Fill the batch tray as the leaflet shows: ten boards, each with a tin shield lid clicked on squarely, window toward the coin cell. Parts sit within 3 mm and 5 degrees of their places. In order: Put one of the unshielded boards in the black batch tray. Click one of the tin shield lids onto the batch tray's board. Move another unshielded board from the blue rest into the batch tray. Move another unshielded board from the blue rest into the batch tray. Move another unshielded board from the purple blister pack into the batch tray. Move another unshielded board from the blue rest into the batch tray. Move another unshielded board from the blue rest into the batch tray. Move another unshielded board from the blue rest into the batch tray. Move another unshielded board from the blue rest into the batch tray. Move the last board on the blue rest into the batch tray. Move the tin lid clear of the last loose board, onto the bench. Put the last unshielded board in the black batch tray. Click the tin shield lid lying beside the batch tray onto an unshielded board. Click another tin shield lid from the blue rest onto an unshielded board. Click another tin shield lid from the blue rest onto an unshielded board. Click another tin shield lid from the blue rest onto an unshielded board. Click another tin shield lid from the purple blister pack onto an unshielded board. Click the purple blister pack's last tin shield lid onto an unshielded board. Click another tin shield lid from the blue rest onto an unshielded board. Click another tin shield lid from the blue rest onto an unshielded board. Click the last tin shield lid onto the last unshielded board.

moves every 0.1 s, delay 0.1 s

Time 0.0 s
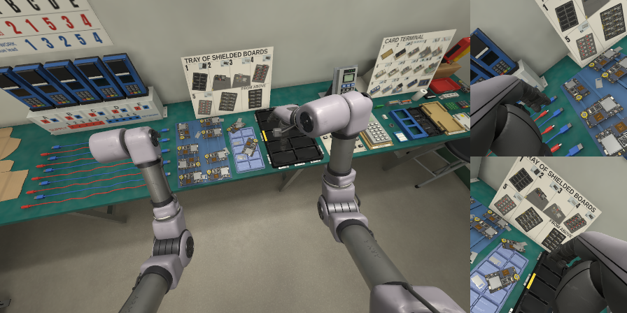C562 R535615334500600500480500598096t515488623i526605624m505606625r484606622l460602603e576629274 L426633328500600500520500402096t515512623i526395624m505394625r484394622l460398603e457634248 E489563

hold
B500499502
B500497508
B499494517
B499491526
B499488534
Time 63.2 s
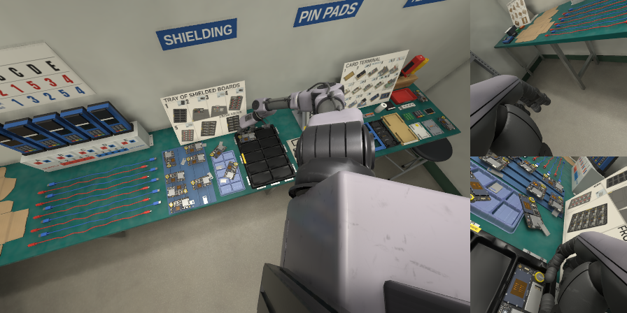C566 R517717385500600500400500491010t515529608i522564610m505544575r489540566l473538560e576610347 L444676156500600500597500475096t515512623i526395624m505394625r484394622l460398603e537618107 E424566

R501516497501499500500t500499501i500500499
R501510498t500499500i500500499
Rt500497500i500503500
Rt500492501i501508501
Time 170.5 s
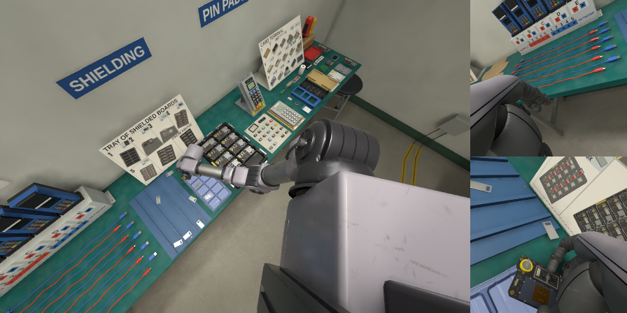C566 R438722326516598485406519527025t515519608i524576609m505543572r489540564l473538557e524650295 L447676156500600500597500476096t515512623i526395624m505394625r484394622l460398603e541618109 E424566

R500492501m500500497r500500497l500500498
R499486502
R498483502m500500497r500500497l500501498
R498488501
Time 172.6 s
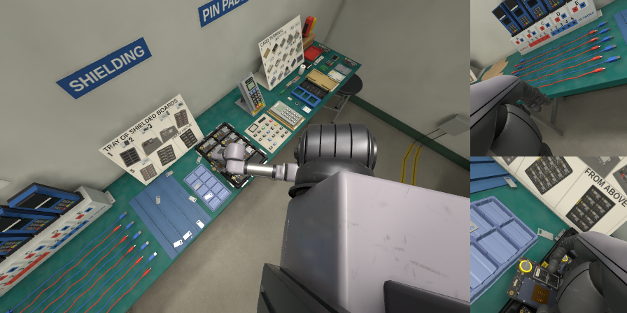C566 R488714336505599490419510558025t515519609i524576610m505544564r488542557l472540552e582642301 L447676156500600500597500476096t515512623i526395624m505394625r484394622l460398603e541618109 E424566

R556503509502511503500
R557503509502510503500
R556504509501510503500
R555506510501511502500
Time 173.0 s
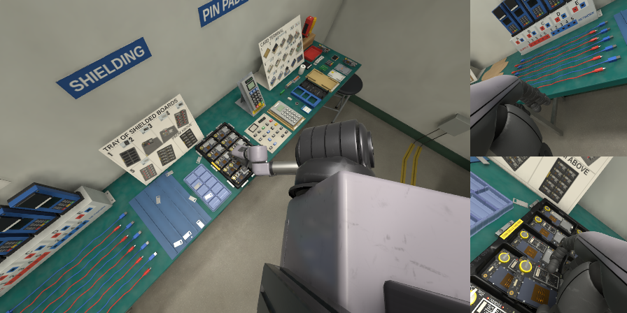C566 R511715340499600493428505570025t515519609i524576610m505544564r488542557l472540552e601628305 L447676156500600500597500476096t515512623i526395624m505394625r484394622l460398603e541618109 E424566

R547508508501510502500
R534509505501507502500
R520507503501504501500
R508504502
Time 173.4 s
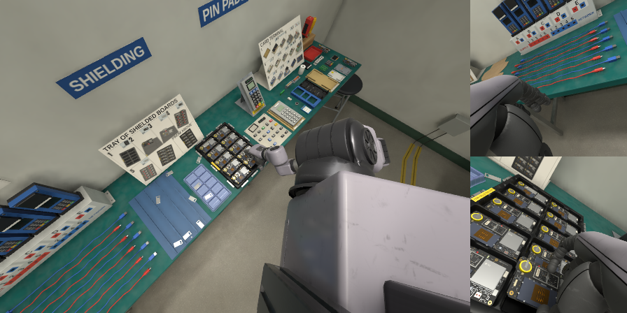C566 R529718343496600494437502578025t515519609i524576610m505544564r488542557l472540552e608620308 L447676156500600500597500476096t515512623i526395624m505394625r484394622l460398603e541618109 E424566

R502501501
hold
hold
hold
hold
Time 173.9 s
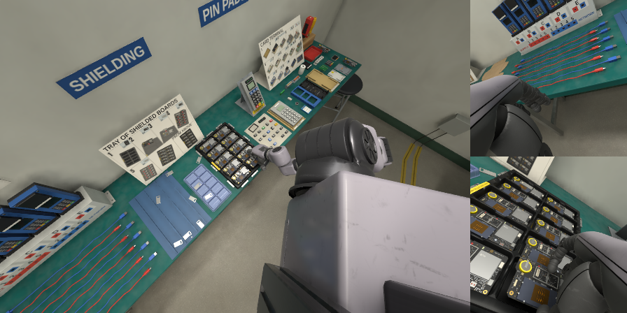C566 R530719344496600495438502578026t515519609i524576610m505544564r488542557l472540552e608620308 L447676156500600500597500476096t515512623i526395624m505394625r484394622l460398603e541618109 E424566

R499500500
hold
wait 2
R500505500500500501500
R501511500
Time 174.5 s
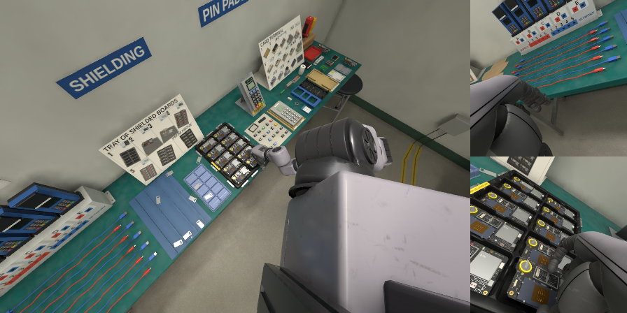C566 R530719344496600495438501578026t515519609i524576610m505544564r488542557l472540552e608620307 L447676156500600500597500476096t515512623i526395624m505394625r484394622l460398603e541618109 E424566

R500512499
R500509499t500504499i500496499
Rt500501500i500499500
Rt500500502i500501500
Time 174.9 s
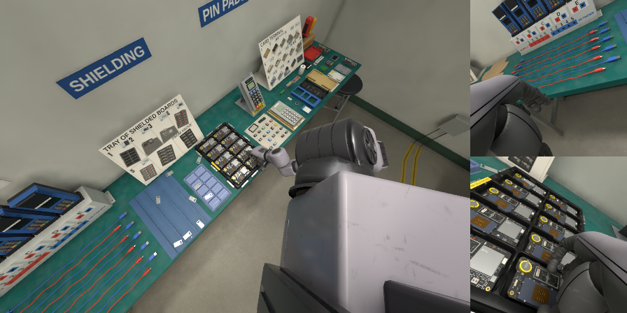C566 R530722344495600494438501578026t515519607i524576610m505544564r488542557l472540552e606622306 L447676157500600500597500476096t515512623i526395624m505394625r484394622l460398603e541618109 E424566

R500504500501500500500t500499502
Rt500498502i500501500
Rt500498502i500501501
Rt500497502i500501501
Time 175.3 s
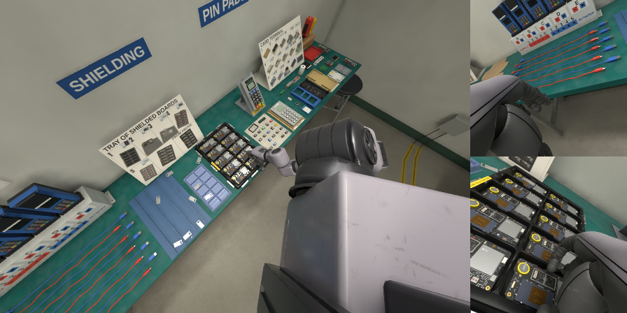C566 R530722344496600494438502578027t516519607i524578611m505544564r488542557l472540552e606622306 L447676157500600500597500476096t515512623i526395624m505394625r484394622l460398603e541618109 E424566

Rt499496502i500501500
Ri500500499
R501502499
R499496499t500496503
R494489499501499500500t500501502i500498500m500499510r500498509l501498508
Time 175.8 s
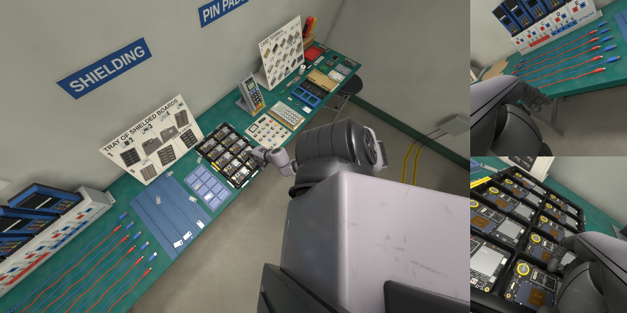C566 R530722344496600494438502578029t515516609i524578610m505544564r488542557l472540552e607622306 L447676156500600500597500476096t515512623i526395624m505394625r484394622l460398603e541618109 E424566

R478487502501496500500t500507500i499495500
R461490504502493500500t500511499i499492500
R451493504502492500500t500508499i499495500
R450495504501491500500t500501499i499495500
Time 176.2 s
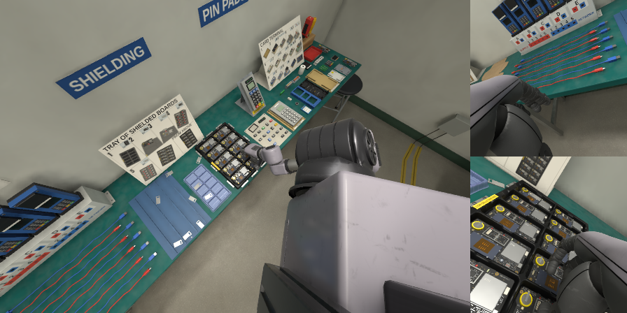C566 R515717345496600496431500573017t515525609i523571610m505543574r489540566l473538560e601628307 L447676156500600500597500476096t515512623i526395624m505394625r484394622l460398603e541618109 E424566

R450496505501491500500i499495500
R449497505502491499500t500499500
R449498504502491499500t500502500i500498500
R450499504501492499500t501501499i500498499
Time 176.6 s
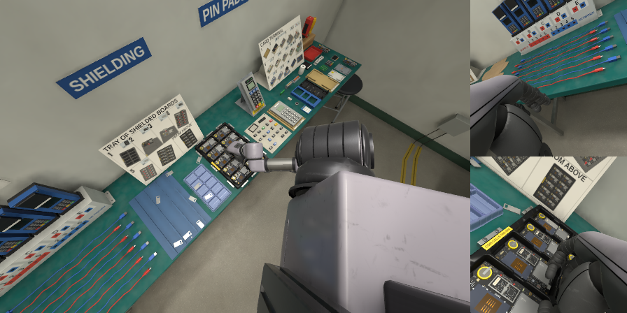C566 R494716347497600498422499563015t515525609i523566610m505543574r489540566l473538560e585639306 L447676156500600500597500476096t515512623i526395624m505394625r484394622l460398603e541618109 E424566

R450499505501492499500t501505498i500494497m500500498r500500498l500500498
R449500505502491500500t500501500i500501500m500501500r500500499l500500499
R449500505502491500500i500502501r500500501
R451501504501491499500m500500501r500500501l500500501
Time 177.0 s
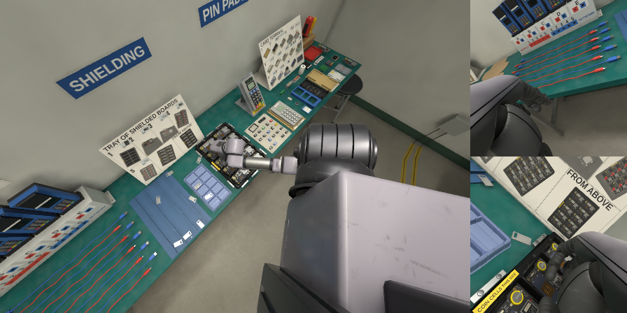C566 R472716349498600499415499552012t516527608i523565609m505544574r489540566l473538559e566647305 L447676156500600500597500476096t515512623i526395624m505394625r484394622l460398603e541618109 E424566

R451502505501492499500
R454503504501492500500
R464504503501494500500
R477505502501496500500
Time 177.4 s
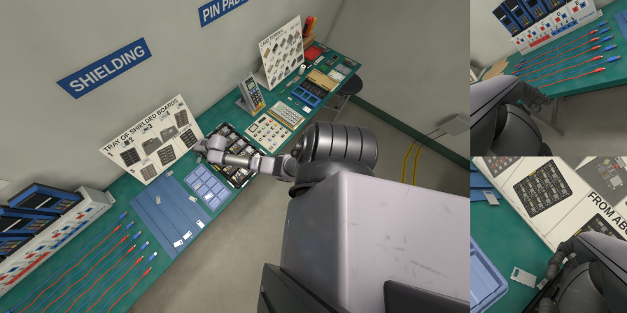C566 R453718350499600500409499542013t515527608i523566609m505544574r489540566l473538560e546650305 L447676156500600500597500476096t515512623i526395624m505394625r484394622l460398603e541618109 E424566

R490504501
hold
hold
hold
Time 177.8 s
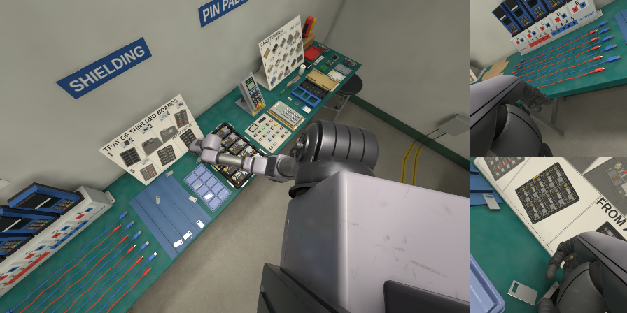C566 R450719351499600501408499540013t515527608i523566609m505544574r489540566l473538560e543650305 L447676156500600500597500476096t515512623i526395624m505394625r484394622l460398603e541618109 E424566

R500505498
R499511495499500499500
R499515494
R499515495500501499500
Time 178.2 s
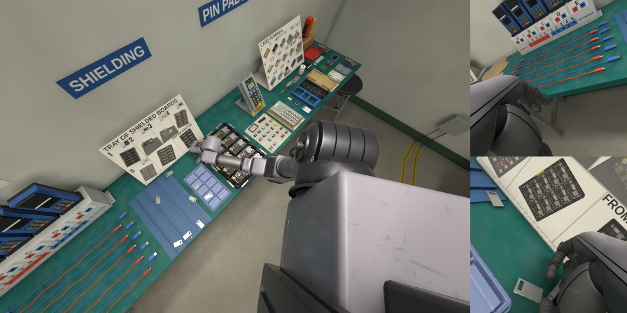C566 R450723349500600500408500540013t515526608i523566609m505544574r489540566l473538560e541650304 L447676156500600500597500476096t515512623i526395624m505394625r484394622l460398603e541618109 E424566

R500512498500501500500
R501508499
R501505501
Rt499500500
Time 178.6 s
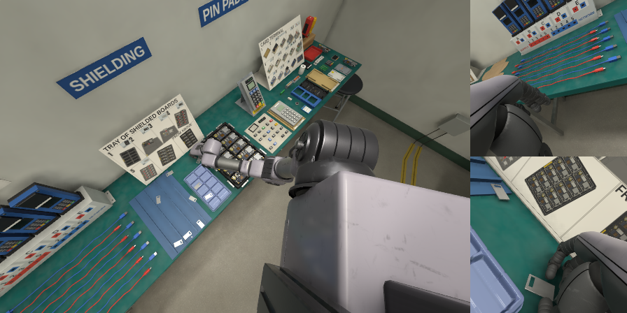C566 R450726348500600500409500541013t516527608i523565609m505544574r489540566l473538560e539650303 L447676156500600500597500476096t515512623i526395624m505394625r484394622l460398603e541618109 E424566

hold
Rt499502500i500499500
Rt499505500i499496500
hold
Ri499496500
Rt500502500i500496500
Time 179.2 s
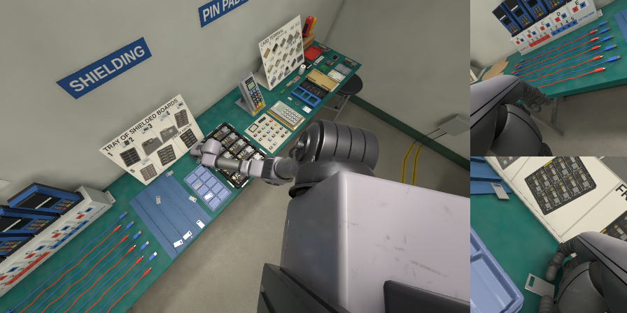C566 R450726349500600500409500541007t516531608i522562609m505544574r489540566l473538560e539650303 L447676156500600500597500476096t515512623i526395624m505394625r484394622l460398603e541618109 E424566

Ri500496500
Rt500498500i500499500
Rt500501499i500498499m500500499r500500499l500500499
R501500500t500503498i500497498m500500497r500500497l500500497
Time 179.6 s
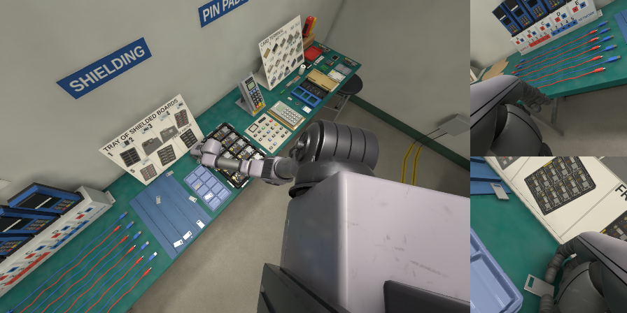C566 R450726349500600500409500541006t516531608i522560609m505544574r489540566l473538560e539650303 L447676156500600500597500476096t515512623i526395624m505394625r484394622l460398603e541618109 E424566

R501496499t500504499i500496499
R501491500m500500497r500500497l500500497
R500485501t500504499m500500497r500500497l500500498
R499483501t500505499i500495498m500500497r500500497l500500498
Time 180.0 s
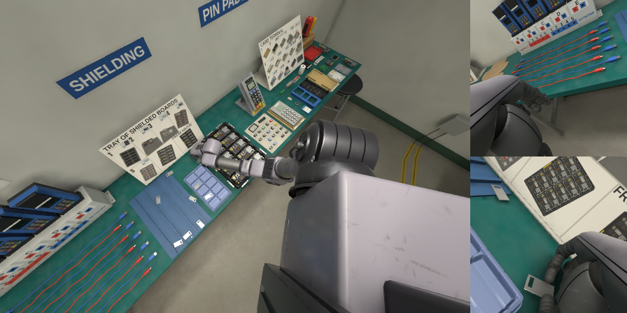C566 R450724349500600500409500541006t516531608i522560610m505544571r489540563l473538556e541650303 L447676156500600500597500476096t515512623i526395624m505394625r484394622l460398603e541618109 E424566

R499489500
Rm500500497r500501497l500501498
hold
R500500500
